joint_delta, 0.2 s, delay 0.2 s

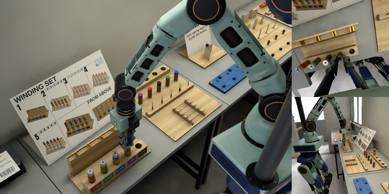R joints -39 38 11 113 -14 30 50, 330 340 115, 1 1 -100, 18 -98 -1, 19. Torso joints 428. Base. Camera -303 677 1049, 60 -39 -70, -54 -84 1

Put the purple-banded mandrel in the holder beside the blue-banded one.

R500500500500500500500517 B500500500
